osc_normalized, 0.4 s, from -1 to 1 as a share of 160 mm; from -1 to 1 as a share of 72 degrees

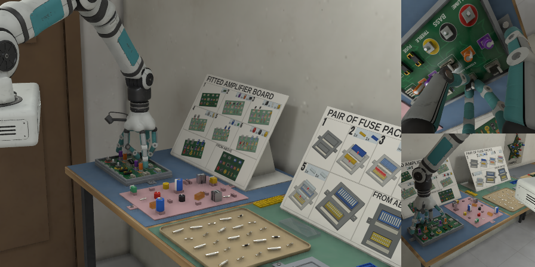R 457 492 30, -1 0 -100, 94 34 -1, 14, tips 0 -8 142, 92 -30 144, 9 16 149, -9 16 148, -90 -29 144. Base. Camera 214 -1444 650, 21 94 -27, 98 -22 0

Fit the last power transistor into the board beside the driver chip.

[0.002, -0.001, 0.035, 0.000, 0.000, 0.000, 0.82, 0.000, 0.007, 0.000, 0.000, 0.000, 0.000, -0.007, 0.000, 0.000, 0.000, 0.000, 0.000, 0.000, 0.000, 0.000, 0.000, 0.000, 0.000]
